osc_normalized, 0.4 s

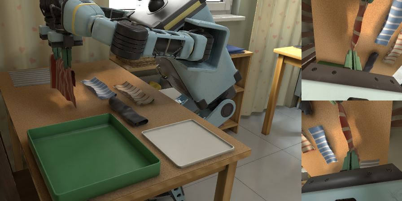R 564 -23 171, -1 1 -100, 99 15 -1, 2. L 544 105 171, 0 1 -100, -99 -16 0, 2. Base. Camera 679 1203 506, -37 -84 -40, -92 38 5

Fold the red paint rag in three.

[-0.052, 0.271, -0.005, 0.000, 0.000, 0.000, 1.00, -0.050, 0.274, -0.003, 0.000, 0.000, 0.000, 1.00, 0.000, 0.000, 0.000]
